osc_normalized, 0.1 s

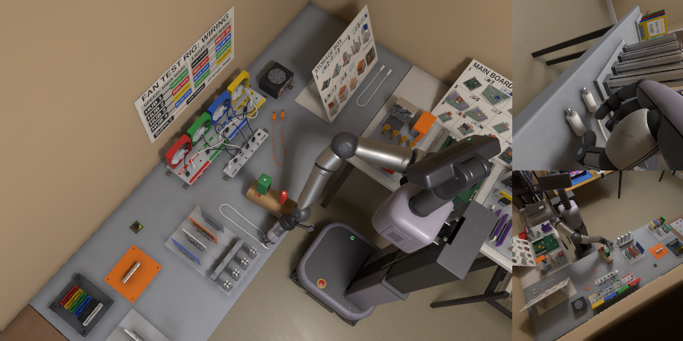R 380 242 822, 34 2 -94, 2 100 3, 9, tips 14 24 90, 15 54 91, 5 37 62, -8 34 56. Base. Camera 265 605 2443, 18 -32 -93, -80 -60 5

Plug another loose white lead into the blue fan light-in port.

[0.009, 0.002, -0.025, 0.000, 0.000, 0.000, 0.78, 0.000, 0.000, 0.000, 0.000, 0.000, 0.000, 0.000, 0.000, 0.000, 0.000, 0.000, 0.000, 0.000, 0.000, 0.000]
